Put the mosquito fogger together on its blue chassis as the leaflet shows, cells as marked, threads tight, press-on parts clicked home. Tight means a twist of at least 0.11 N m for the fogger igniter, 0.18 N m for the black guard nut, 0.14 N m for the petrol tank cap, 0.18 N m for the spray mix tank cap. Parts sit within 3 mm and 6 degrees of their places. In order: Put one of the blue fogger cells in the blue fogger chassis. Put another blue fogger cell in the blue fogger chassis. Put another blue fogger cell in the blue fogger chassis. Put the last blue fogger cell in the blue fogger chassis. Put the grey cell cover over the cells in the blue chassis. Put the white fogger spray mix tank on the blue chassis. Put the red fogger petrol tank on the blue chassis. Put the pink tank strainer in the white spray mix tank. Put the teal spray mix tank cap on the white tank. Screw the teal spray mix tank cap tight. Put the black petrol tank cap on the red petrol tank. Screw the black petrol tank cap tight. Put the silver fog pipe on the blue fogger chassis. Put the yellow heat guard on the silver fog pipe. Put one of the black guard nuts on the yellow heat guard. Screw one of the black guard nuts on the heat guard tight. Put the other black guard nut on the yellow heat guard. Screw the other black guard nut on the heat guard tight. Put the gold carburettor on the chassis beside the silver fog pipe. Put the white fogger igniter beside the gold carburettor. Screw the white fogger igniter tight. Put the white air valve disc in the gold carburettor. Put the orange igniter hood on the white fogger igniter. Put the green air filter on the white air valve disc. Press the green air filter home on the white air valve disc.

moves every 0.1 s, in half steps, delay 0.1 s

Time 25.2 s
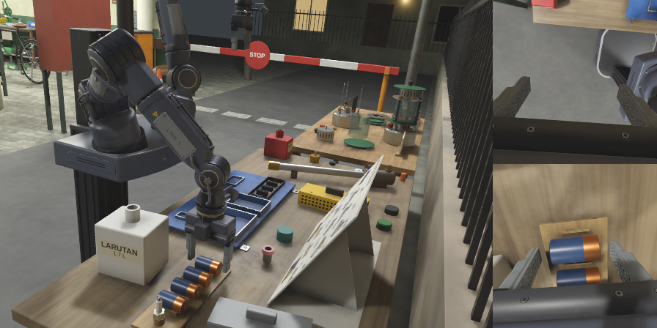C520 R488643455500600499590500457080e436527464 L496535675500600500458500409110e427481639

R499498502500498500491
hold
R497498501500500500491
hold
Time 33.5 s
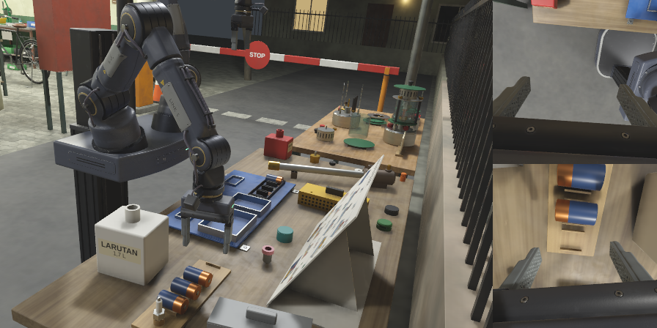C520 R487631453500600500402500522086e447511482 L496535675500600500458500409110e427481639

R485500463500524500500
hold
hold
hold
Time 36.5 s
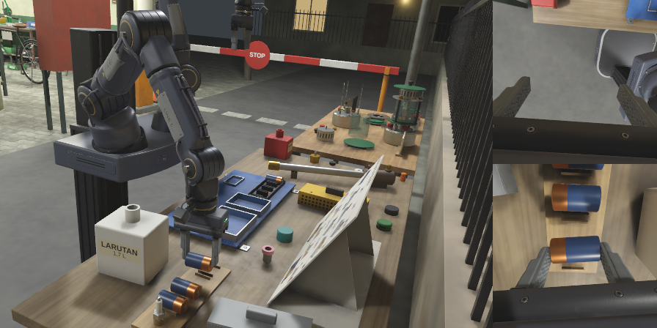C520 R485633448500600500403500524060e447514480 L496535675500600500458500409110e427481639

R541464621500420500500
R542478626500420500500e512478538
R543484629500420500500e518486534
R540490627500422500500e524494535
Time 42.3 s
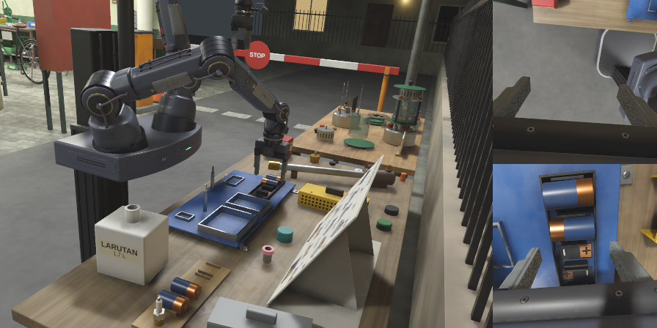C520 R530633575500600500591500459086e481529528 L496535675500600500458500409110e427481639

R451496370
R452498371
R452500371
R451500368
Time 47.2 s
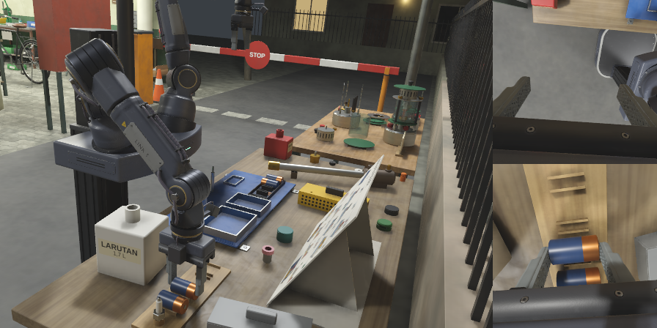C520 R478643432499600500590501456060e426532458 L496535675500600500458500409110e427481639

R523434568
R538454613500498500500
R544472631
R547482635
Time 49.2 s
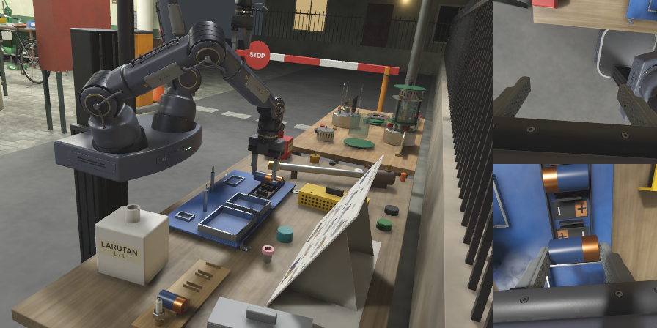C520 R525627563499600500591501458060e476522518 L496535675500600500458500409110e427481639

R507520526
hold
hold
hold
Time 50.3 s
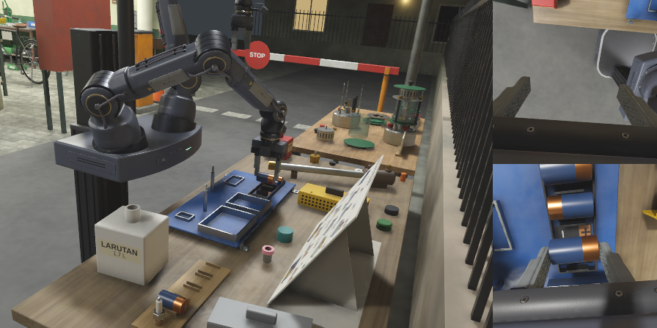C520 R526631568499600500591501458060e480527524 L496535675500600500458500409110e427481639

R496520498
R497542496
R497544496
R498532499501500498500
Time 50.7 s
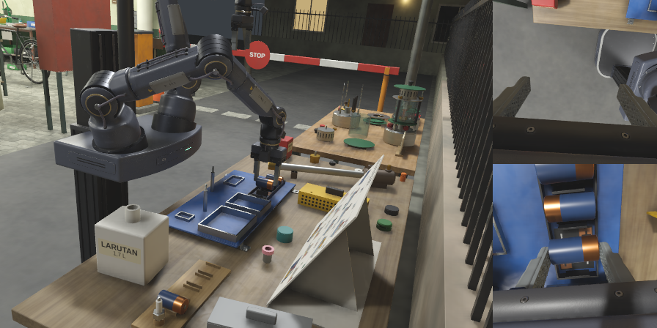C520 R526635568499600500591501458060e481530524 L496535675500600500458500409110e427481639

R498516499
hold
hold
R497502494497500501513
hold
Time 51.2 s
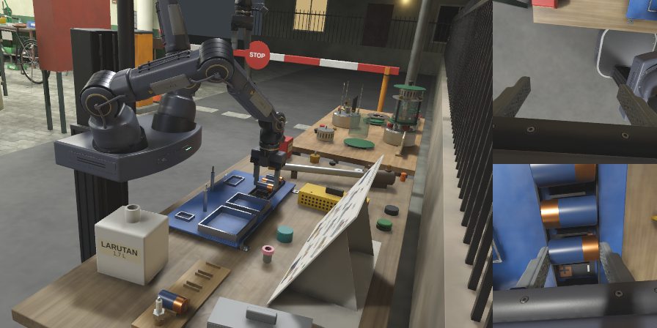C520 R527639568500600501591501458060e482532525 L496535675500600500458500409110e427481639

hold
hold
hold
hold
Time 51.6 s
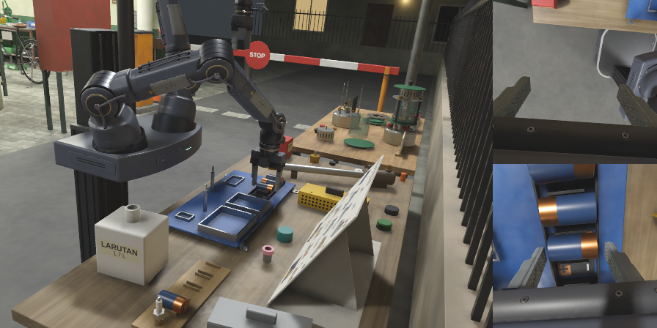C520 R526640568499600500590501457073e482532525 L496535675500600500458500409110e427481639

hold
R491472486501500498513
R485450468
R473454427
R460476391
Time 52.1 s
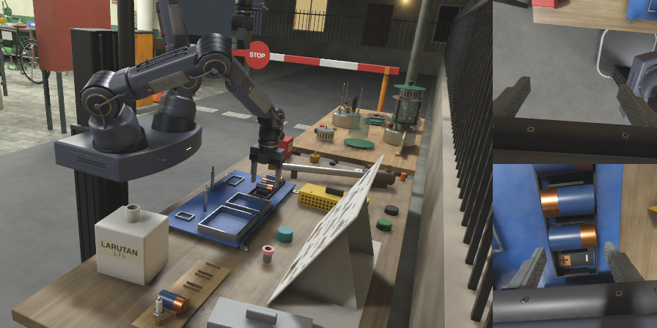C520 R525635564500600500590500457073e480528522 L496535675500600500458500409110e427481639

R453490369
R451496370
R451500370e449482412
R451500368e444486412
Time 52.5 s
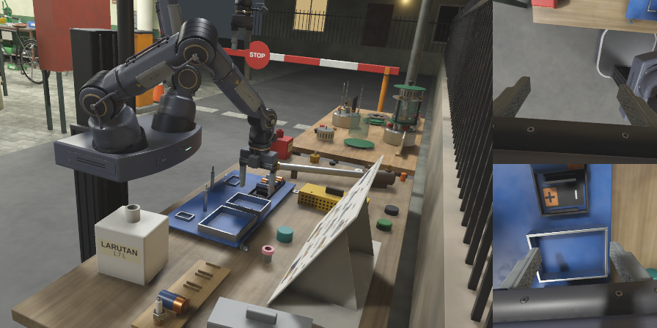C520 R517632543500600501591500458086e470519505 L496535675500600500458500409110e427481639

R451500368
R451498368
R452498371
R452498371
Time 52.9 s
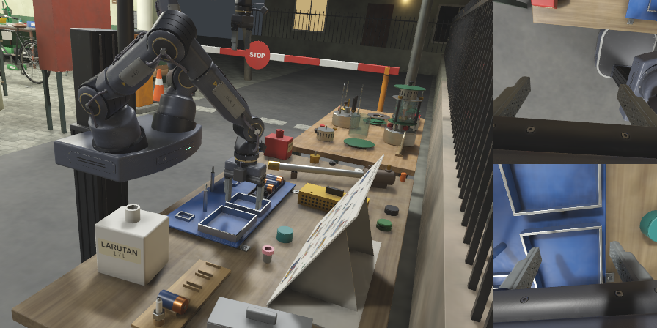C520 R506632512500600501591500458086e457516487 L496535675500600500458500409110e427481639

R452500371
R451500368
R452500371
R451498373
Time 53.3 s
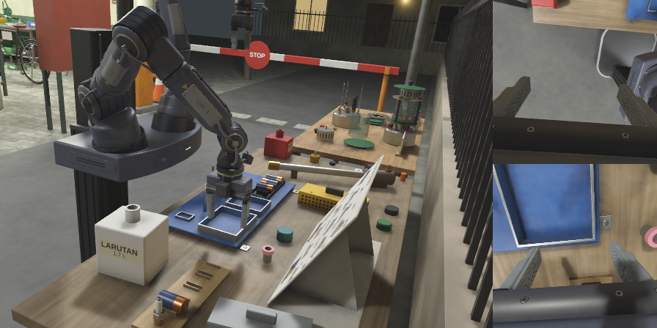C520 R496632484500600501591500458086e443516475 L496535675500600500458500409110e427481639

R452498371
R451498368e442522460
R453500369e447528463
R453500374e454530467
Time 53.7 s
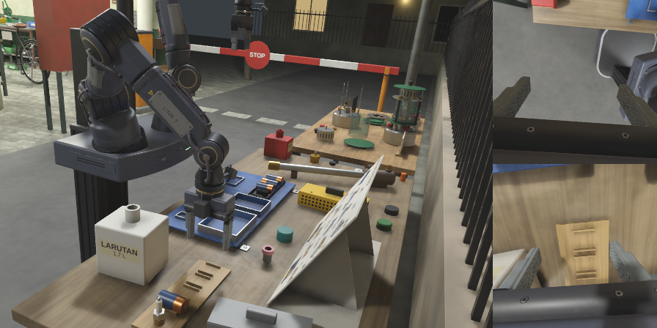C520 R486632456500600501590500457086e430519466 L496535675500600500458500409110e427481639

R452498371497498501500e459532470
R455498379
R463498402
R474500430
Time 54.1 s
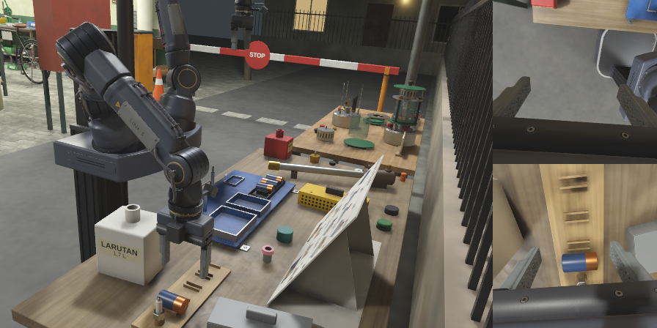C520 R476632429500600500591500458086e421526459 L496535675500600500458500409110e427481639

R485498463
R495498488
hold
R499498502
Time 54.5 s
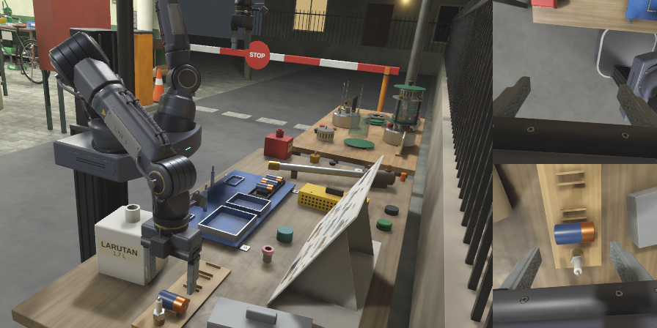C520 R472632419500600500591500458086e419530457 L496535675500600500458500409110e427481639

hold
hold
R498498504
R500498504
hold
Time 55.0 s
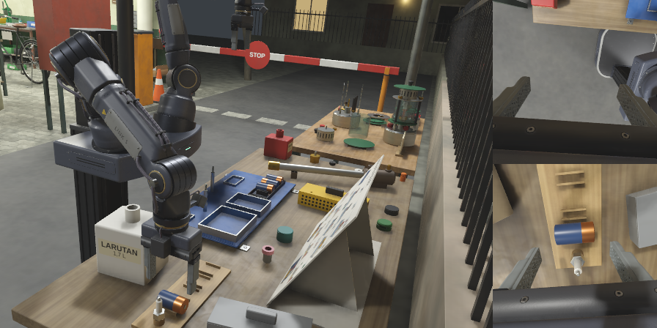C520 R472632420500600500591500458086e419530457 L496535675500600500458500409110e427481639

hold
hold
R501530507501502498500
R505560512
R503562508
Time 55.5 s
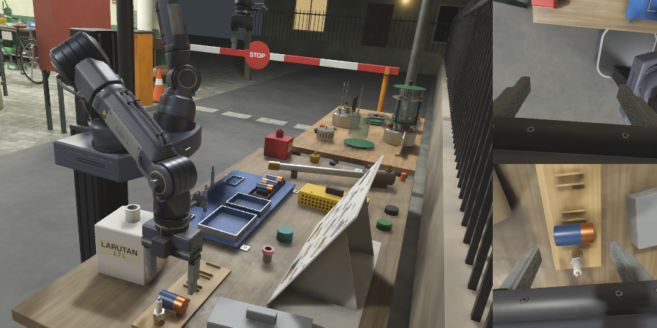C520 R473634420500600500591500458086e420531457 L496535675500600500458500409110e427481639

R501540503500502500491
R499522502
hold
hold
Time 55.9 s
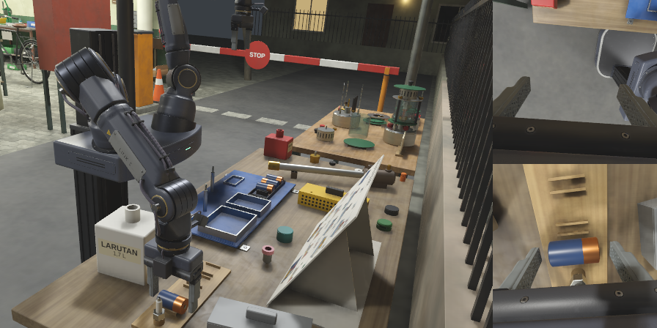C520 R473644421500600501590500457086e422537455 L496535675500600500458500409110e427481639

R499496502500500500491
hold
R499498502500500500491
hold
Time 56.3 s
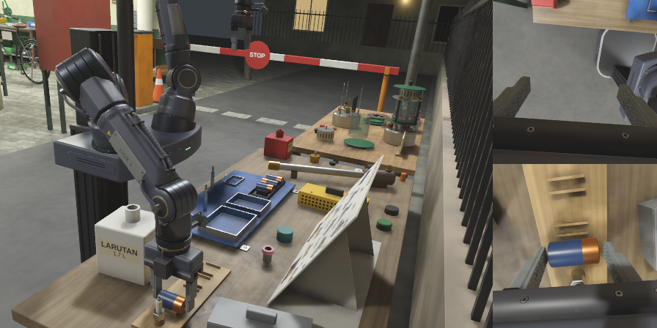C520 R473644421500600501590500457070e422537455 L496535675500600500458500409110e427481639

R497498501498500499491
hold
hold
hold
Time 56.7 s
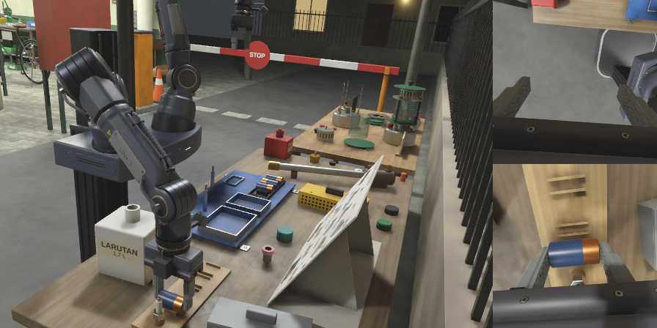C520 R473644421500600500590500457061e422537455 L496535675500600500458500409110e427481639

R501468507500506500500
R505440521500518500500
R520436560500544500500
R534452599500566500500
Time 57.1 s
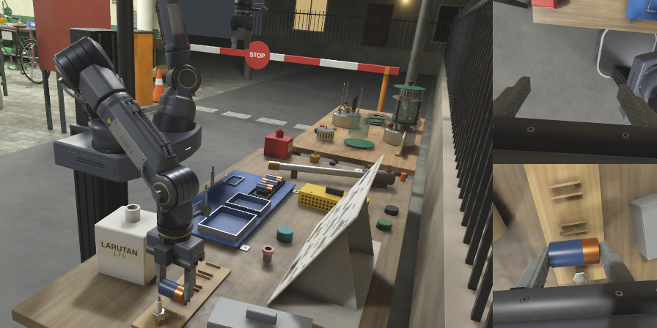C520 R474637424501600500586500448060e422532457 L496535675500600500458500409110e427481639

R541470621500578500500
R541482628502580501500
R541490630502582501500e552458547
R541490628500582500500
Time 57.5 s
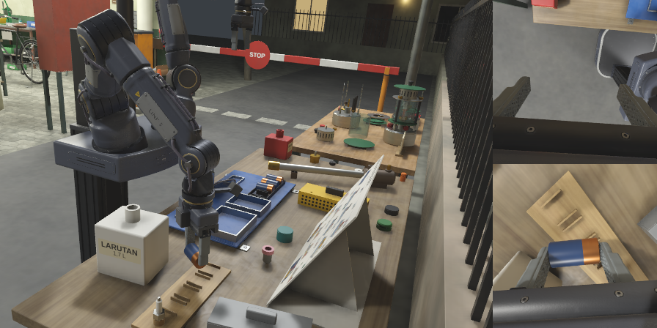C520 R483632449500600500545500411060e430518466 L496535675500600500458500409110e427481639

R541490625500580500500
R541490625501580498500
R541490625501580498500
R543490629502582501500
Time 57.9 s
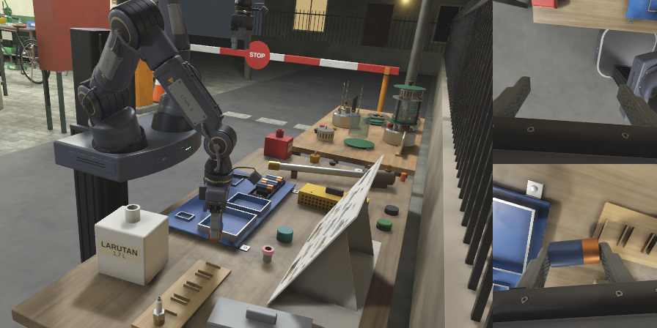C520 R492630476501600499488500401060e442511479 L496535675500600500458500409110e427481639

R542492626502580501500
R543492629500582500500
R541490625500580500500
R541490628501580498500
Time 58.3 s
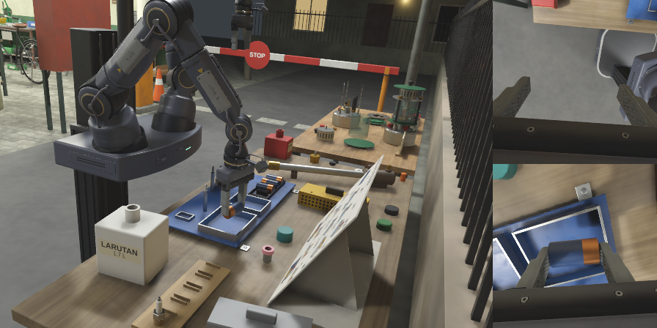C520 R500629499500600500440499420060e455506498 L496535675500600500458500409110e427481639

R542492623501580498500
R542492626501580498500
R541490625500580500500
R541492625500580500500e521512606
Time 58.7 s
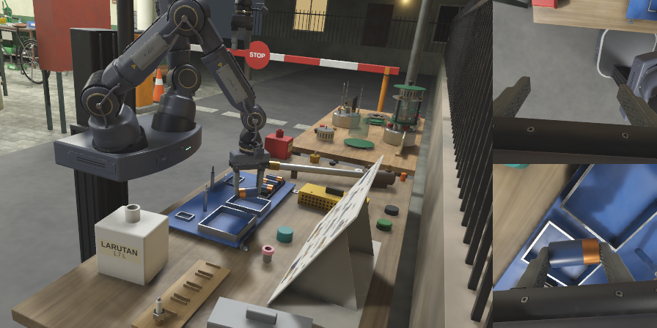C520 R511627529500600500404500473060e464505521 L496535675500600500458500409110e427481639

R542498623501580498500
R538504617501576498500
R525518585502560501500
R516528551503540499500
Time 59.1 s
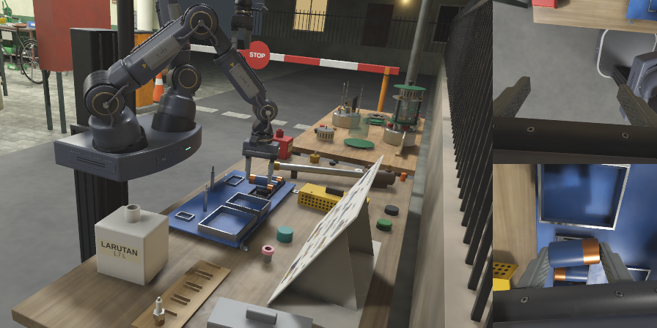C520 R519627552500600499403500523060e469509544 L496535675500600500458500409110e427481639

R507522522501522498500
hold
hold
hold
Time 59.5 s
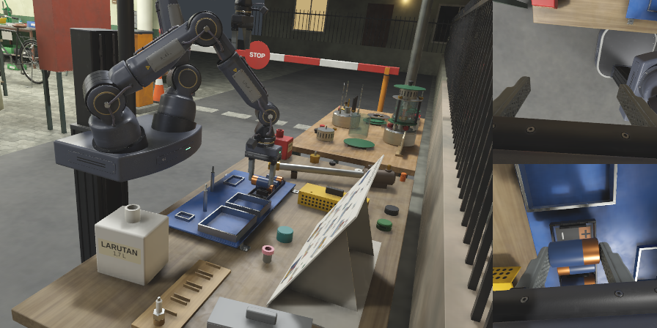C520 R521631559500600500409500542060e471513551 L496535675500600500458500409110e427481639

hold
hold
hold
R497498496
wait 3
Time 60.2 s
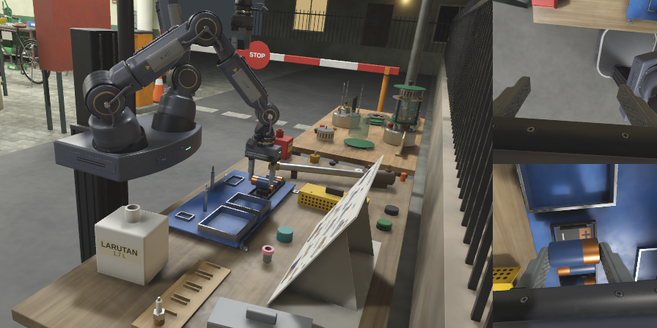C520 R521631559500600500409500542060e471513550 L496535675500600500458500409110e427481639

R498516499
R498532499
R498538499
R498534499500502500500
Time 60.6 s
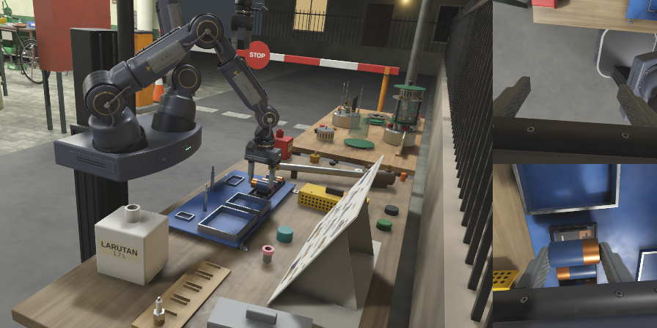C520 R521635558500600500409500542060e472516551 L496535675500600500458500409110e427481639

R497528501
R498518499500500500500
R497508501
hold
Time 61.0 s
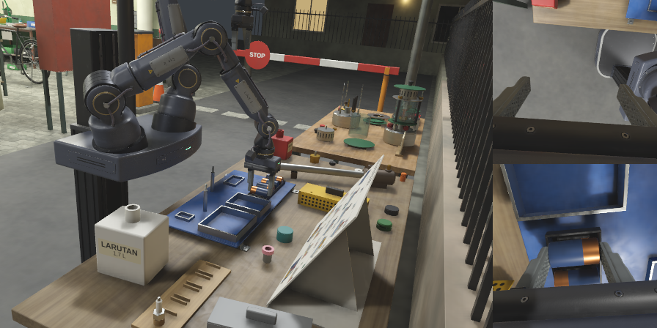C520 R521641558499600500409500542060e475520551 L496535675500600500458500409110e427481639

hold
R497500501500500500513
hold
hold
hold
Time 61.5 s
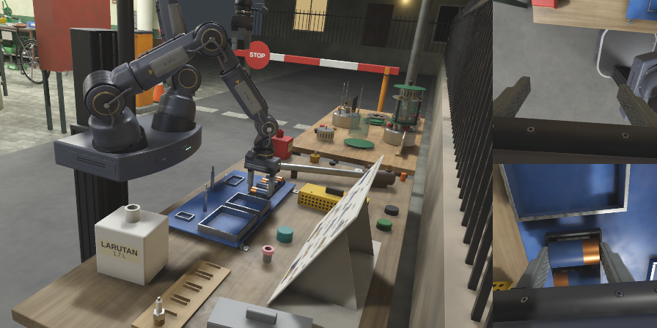C520 R521642558499600499409500542060e475520552 L496535675500600500458500409110e427481639

hold
hold
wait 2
R498466495500496500500
R499436481500490500491
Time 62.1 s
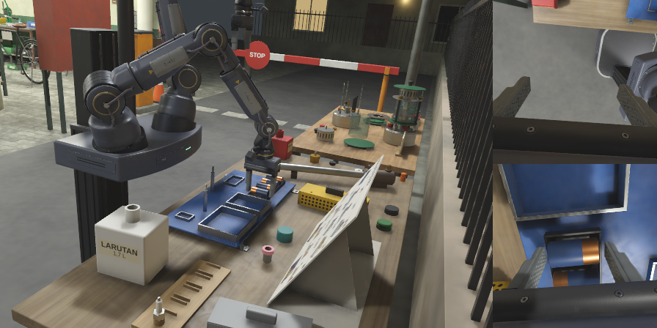C520 R521641558499600500409499542073e475520552 L496535675500600500458500409110e427481639

R496436439495476502500
R492454394492464503500
R492470369490458502500
R495482359490456502491
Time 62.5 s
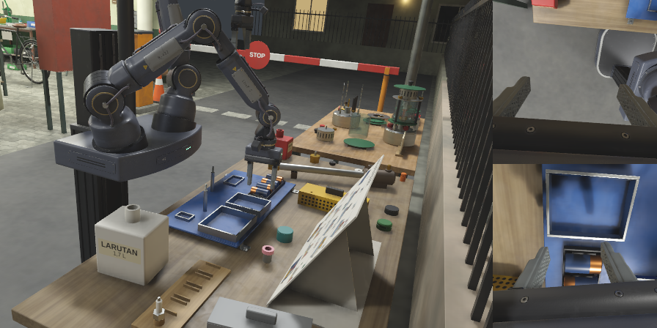C520 R521630547499600496404500527064e471512544 L496535675500600500458500409110e427481639

R494490361488456501500
R495492359488456501491e491494418
R494492361489456499500
R496492358489454499491
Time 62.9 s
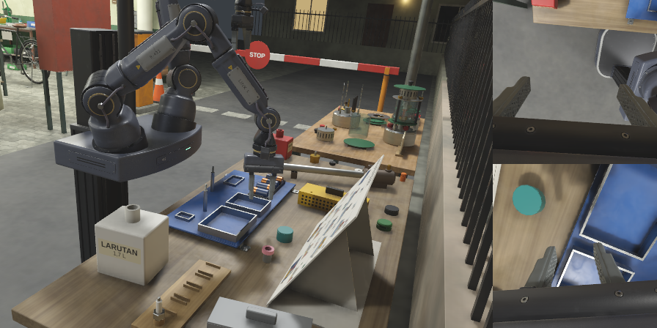C520 R520627514501599488400500491046e469509528 L496535675500600500458500409110e427481639

R495490362488456496500
R497490363488456496500
R496492365488456496500
R497492363489456494500
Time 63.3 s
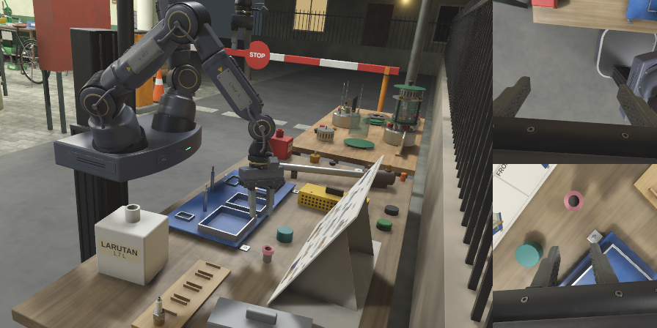C520 R519626484508598482409500459037e465509510 L496535675500600500458500409110e427481639

R498490366492456494500
R497490368492456494500
R498490366491454491500
R498492366491454491500
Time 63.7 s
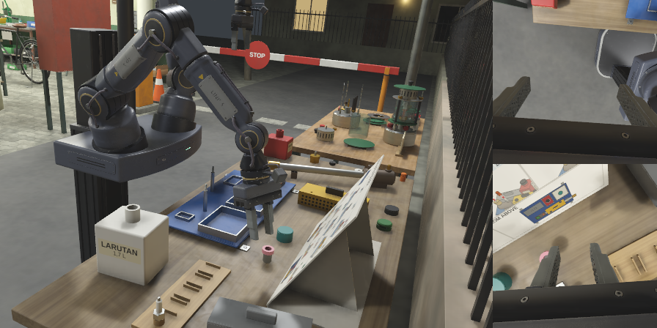C520 R519624455519596480427500432037e457512491 L496535675500600500458500409110e427481639

R497492368493456492500
R498492370493456492500
R498490370494456490500
R497492376496458491500
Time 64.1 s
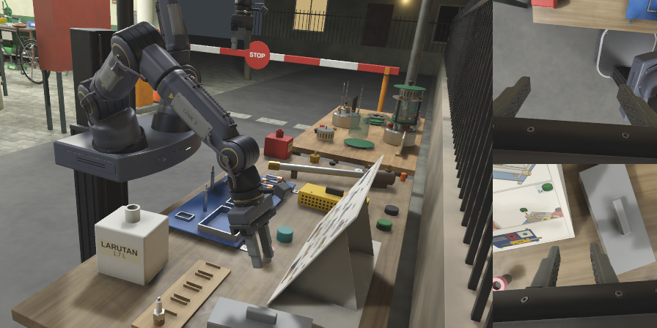C520 R519622426531594484453500412037e445523471 L496535675500600500458500409110e427481639

R497492399497466492500
R497494428497474492500
R498494461
hold
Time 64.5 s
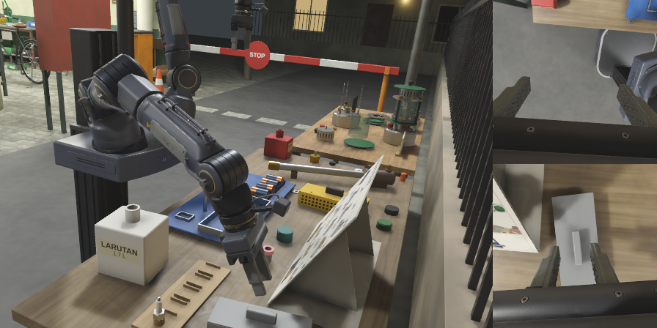C520 R518621407539592490474501403037e439539461 L496535675500600500458500409110e427481639

R502496501
hold
hold
hold
hold
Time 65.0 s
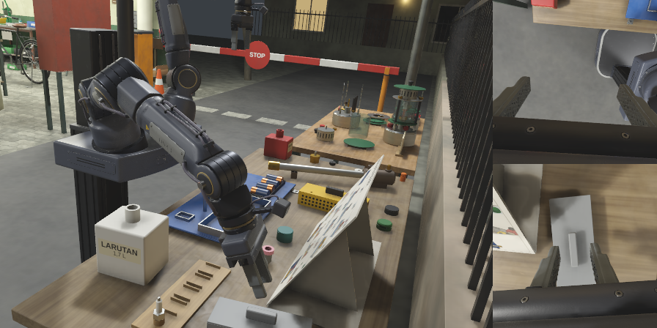C520 R518621406539591490475500403037e439541460 L496535675500600500458500409110e427481639

R498498504
R500498504
hold
R499496502500498500500
hold
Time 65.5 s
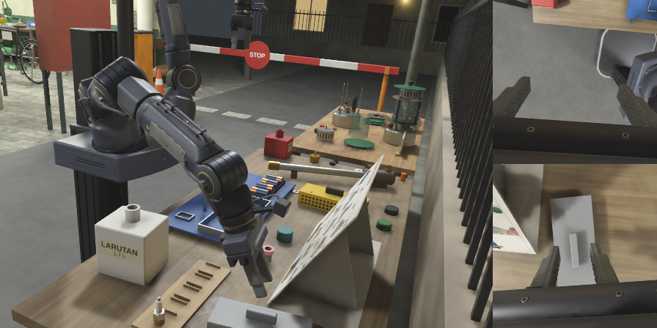C520 R518621407539591490475500403037e439541460 L496535675500600500458500409110e427481639

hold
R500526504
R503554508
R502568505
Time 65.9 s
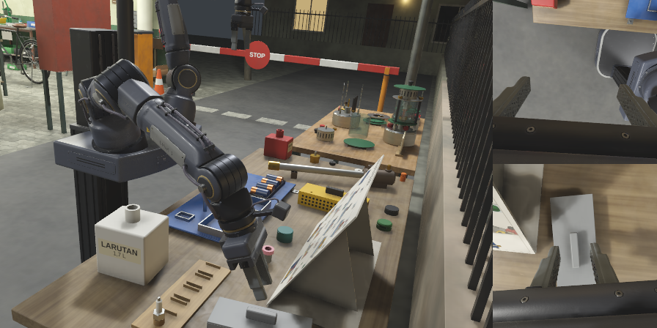C520 R518623407539591490475500403037e439542460 L496535675500600500458500409110e427481639

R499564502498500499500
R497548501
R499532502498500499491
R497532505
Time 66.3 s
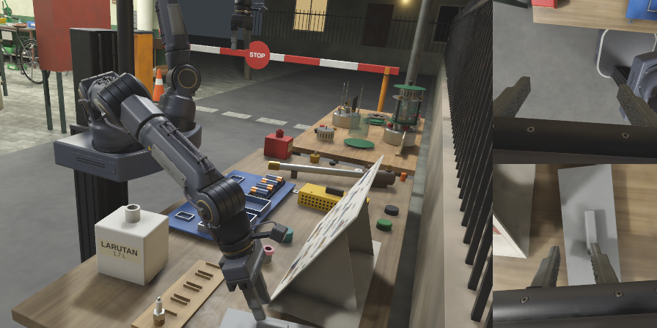C520 R519634407540591489475499403037e441549459 L496535675500600500458500409110e427481639

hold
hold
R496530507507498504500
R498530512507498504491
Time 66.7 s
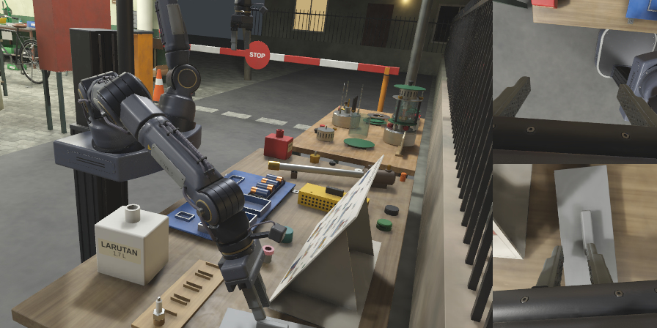C520 R519635406541590487475497403029e441549459 L496535675500600500458500409110e427481639

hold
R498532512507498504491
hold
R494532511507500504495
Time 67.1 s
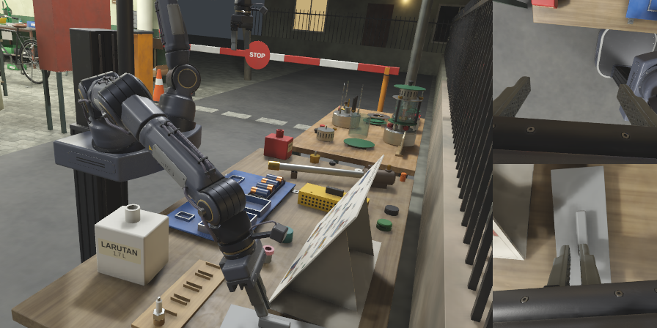C520 R519635406541590487475497403011e441549459 L496535675500600500458500409110e427481639

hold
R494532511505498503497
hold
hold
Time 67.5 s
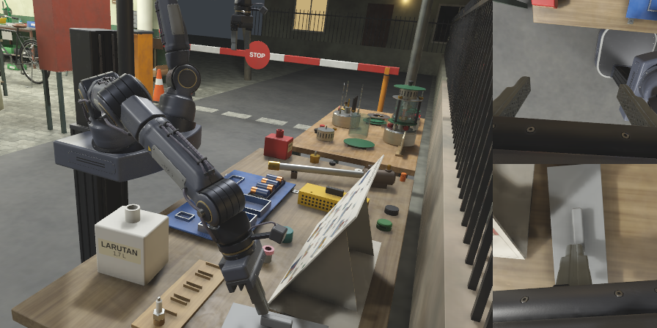C520 R519635407541590488475498403000e441549459 L496535675500600500458500409110e427481639

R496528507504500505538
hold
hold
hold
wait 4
